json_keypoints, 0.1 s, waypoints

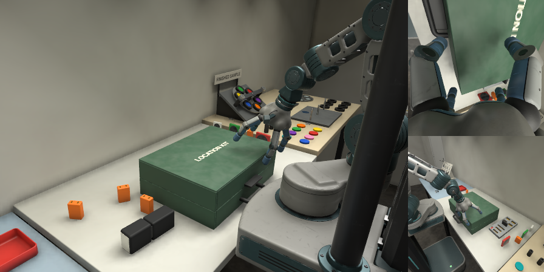R 304 -232 147, 40 0 -92, 65 -71 28, 154, tips 0 -86 157, 86 0 157, 0 87 157, -87 0 157. Base. Camera -92 680 563, 53 -76 -38, -81 -58 4
{"arm": {"points": [255.2, -232.6, 256.7, 247.1, -170.5, 122.3, 359.9, -293.8, 171.4], "thumb": [0.0, -86.5, 157.5], "index": [86.4, 0.0, 157.4], "middle": [0.0, 86.7, 157.3], "ring": [-86.7, 0.0, 157.2]}, "base": [0.0, 0.0, 0.000]}

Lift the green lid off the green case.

{"arm": {"points": [255.2, -232.1, 244.7, 247.3, -170.5, 110.1, 359.7, -293.7, 159.6], "thumb": [0.0, -87.0, 157.5], "index": [86.4, 0.0, 157.0], "middle": [0.0, 86.3, 157.2], "ring": [-86.9, 0.0, 156.9]}, "base": [0.1, 0.0, 0.000]}
